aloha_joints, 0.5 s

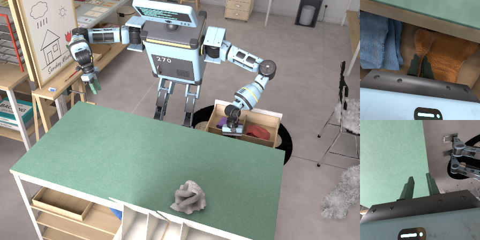R joints 117 69 -84 107 -77 85 -51, 474 -332 941, 0 27 -96, -100 2 1, 32. L joints 92 79 -102 111 49 -55 49, 413 471 699, 24 17 -96, 1 -98 -17, 10. Torso joints 386. Base. Camera 1880 535 2019, -75 -20 -63, -28 96 4
[1.613, 1.378, -1.776, 1.941, 0.860, -0.959, 0.864, 0.09, 2.036, 1.204, -1.459, 1.869, -1.345, 1.487, -0.884, 0.29, 0.386, 0.000, 0.000, 0.000]

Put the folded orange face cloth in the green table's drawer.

[1.624, 1.401, -1.764, 1.960, 0.881, -0.972, 0.840, 0.36, 2.036, 1.205, -1.459, 1.869, -1.344, 1.487, -0.884, 0.29, 0.386, 0.000, 0.000, 0.000]
